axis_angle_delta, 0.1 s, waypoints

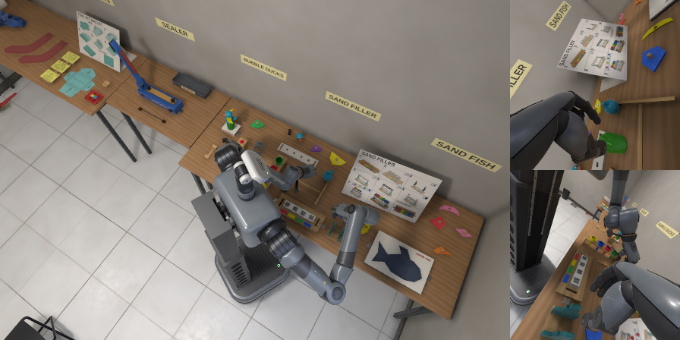R 433 -203 220, 0 -4 -100, -26 97 -4, 40, tips 17 19 124, 26 75 125, 6 75 124, -13 40 67. L 462 106 148, 18 32 -93, -96 27 -9, 16, tips 17 -24 123, 26 -69 125, 6 -44 75, -13 -40 67. Base. Camera -134 -493 1798, 20 42 -89, 86 -50 -5

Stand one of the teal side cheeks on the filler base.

right position: -0.7 1.0 -4.2; rotation: -0.01 -0.02 1.00 12.1; gripper: 4.0; thumb: 0.0 0.0 0.0; index: 0.0 0.0 0.0; middle: 0.0 0.0 0.0; ring: 0.0 0.0 0.0
left position: 3.9 6.8 0.8; rotation: -0.46 0.12 0.88 18.0; gripper: 1.6; thumb: 0.0 0.0 0.0; index: 0.0 0.0 0.0; middle: 0.0 0.0 0.0; ring: 0.0 0.0 0.0
base: 0.0 0.0 -0.1
